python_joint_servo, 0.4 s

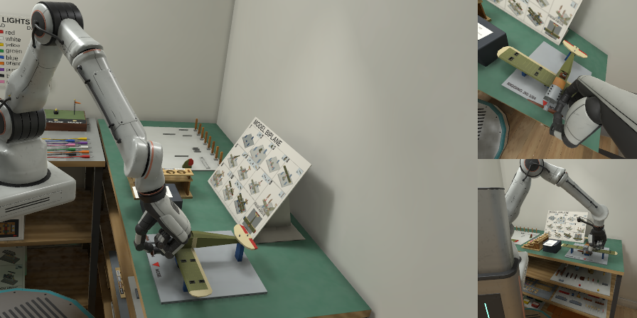R joints 89 25 104 10 55 -87, 130 -520 67, -22 23 -95, 81 -50 -31, 0, tips 25 57 152, 27 75 157, 9 64 89, -14 61 79, -31 60 72. Torso joints 485. Base. Camera -599 -1291 793, 74 56 -38, 64 -75 16
arm.servo_j([1.556, 0.436, 1.807, 0.180, 0.963, -1.511])
arm.gripper.move(0.000)
arm.move_thumb(0.025, 0.057, 0.152)
arm.move_index(0.027, 0.075, 0.157)
arm.move_middle(0.009, 0.064, 0.089)
arm.move_ring(-0.014, 0.061, 0.079)
arm.move_little(-0.031, 0.060, 0.072)
torso.move(0.485)
base.move(0.000, 0.000, 0.000)

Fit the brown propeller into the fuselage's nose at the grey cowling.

arm.servo_j([1.579, 0.416, 1.846, 0.265, 0.924, -1.577])
arm.move_thumb(0.027, 0.064, 0.152)
arm.move_index(0.030, 0.057, 0.141)
arm.move_ring(-0.014, 0.062, 0.079)
arm.move_little(-0.030, 0.060, 0.072)
